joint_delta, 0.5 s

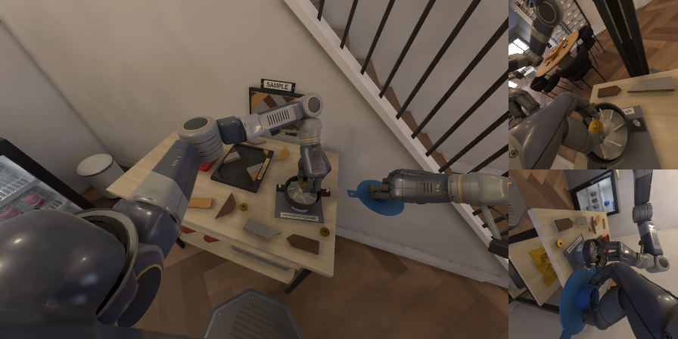R joints 70 76 -73 98 110 -71 -91, 497 -225 156, 56 13 -82, -22 98 0, 45, tips 15 15 124, 23 74 125, 7 75 125, -10 43 56, -22 42 51. L joints 6 88 -83 49 121 -100 -98, 485 -12 116, 0 -1 -100, 82 58 -1, 20, tips 20 -29 124, 24 -64 125, 5 -63 125, -10 -43 56, -22 -42 51. Torso joints 494. Base. Head 20 47. Camera 111 25 555, 64 24 -73, 34 -94 0

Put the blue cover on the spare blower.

R499500500498501499499485t501523496i498488498m500489497r500500500l501499501 L482503497478494479472487t498499500i500501500m501499500r500500500l500500500 B500500500 E500500
